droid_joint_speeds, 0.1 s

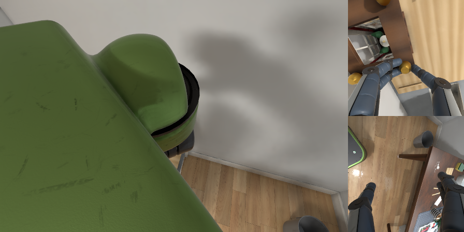R joints 21 -21 111 0 -105 -1, 339 -316 111, 40 -15 -90, 85 -31 43, 126, tips 0 -75 146, 12 74 147, -12 74 147. L joints 89 44 42 -34 -103 -65, 33 821 209, 3 2 -100, -90 -44 -3, 18, tips 0 18 145, 12 -17 147, -12 -17 146. Torso joints 842. Base. Head 68 55. Camera 58 71 998, 22 53 -82, 93 -38 0

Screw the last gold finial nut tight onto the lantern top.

[0.01, 0.00, 0.00, 0.00, 0.00, -0.01, 0.00, 0.000, 0.000, 0.000, 0.000, 0.000, 0.000, 0.000, 0.000, 0.000, -0.02, -0.61, 1.14, -0.32, 0.85, -1.97, 0.98, 0.000, 0.000, 0.000, 0.000, -0.009, 0.000, 0.000, 0.000, 0.000, 0.000, 0.000, 0.000, 0.00, 0.00, 0.00]
